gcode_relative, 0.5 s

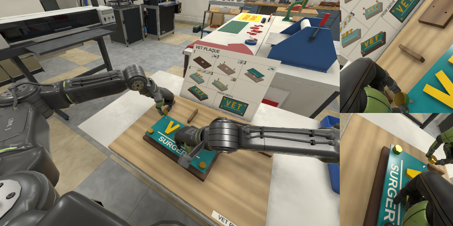R 359 96 71, 1 0 -100, 49 87 1, 20, tips 14 21 124, 15 70 125, 6 44 74, -10 40 66, -21 39 60. L 498 233 101, 0 1 -100, -87 48 1, 10, tips 15 -28 124, 15 -62 125, 7 -45 63, -10 -42 56, -22 -41 51. Base. Camera 94 34 528, 65 29 -70, 40 -92 0

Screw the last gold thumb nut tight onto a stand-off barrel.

T1 G91 G1 X-0.4 Y0.5 Z-0.9 A0.0 B0.0 C0.0 S17.0
T1 M100 (thumb) 1.3 2.2 0.3
T1 M100 (index) 0.5 0.9 1.0
T2 G91 G1 X-0.8 Y-3.5 Z-11.5 A0.0 B0.0 C0.0 S0.0
